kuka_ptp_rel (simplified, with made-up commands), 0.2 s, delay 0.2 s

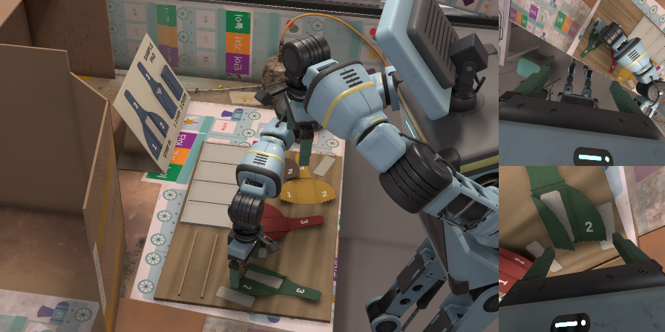R joints 89 11 -98 70 78 -73 -83, 516 -34 828, 1 3 -100, 58 82 3, 106. L joints 146 17 -93 77 -54 106 -116, 433 69 1326, 0 0 -100, 0 -100 0, 110. Torso joints 482. Base. Camera 735 1190 2251, -13 -75 -65, -99 16 3

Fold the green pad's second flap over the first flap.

R: PTP_REL {A1 -1.21, A2 -1.33, A3 -0.31, A4 -2.58, A5 -0.62, A6 0.88, A7 -1.13}
